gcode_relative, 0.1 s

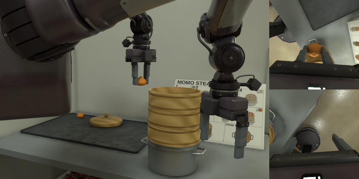R 473 -177 183, 0 0 -100, 0 -100 0, 110. L 430 214 293, 0 0 -100, 97 25 0, 41. Base. Camera 61 -628 400, 37 92 -15, 93 -38 1

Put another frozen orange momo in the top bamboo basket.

T2 G91 G1 X9.9 Y-20.5 Z7.7 A0.2 B0.1 C1.0 S30.8
